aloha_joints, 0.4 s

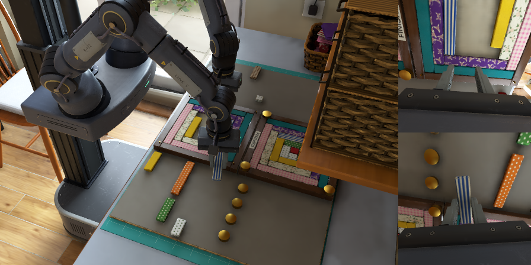R joints -15 49 -23 85 -4 48 77, 542 -208 823, 1 0 -100, -97 -26 -1, 24. L joints -17 47 5 97 -31 47 -45, 465 48 826, 1 0 -100, -100 0 -1, 40. Torso joints 470. Camera 785 -949 1716, -27 66 -70, 93 37 -1
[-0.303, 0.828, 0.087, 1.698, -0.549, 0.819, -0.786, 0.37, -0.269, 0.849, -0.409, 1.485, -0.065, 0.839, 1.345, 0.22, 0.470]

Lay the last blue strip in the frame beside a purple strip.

[-0.152, 0.633, 0.051, 1.951, -0.593, 0.715, -0.894, 0.37, -0.373, 0.809, -0.345, 1.620, -0.144, 0.787, 1.220, 0.00, 0.470]
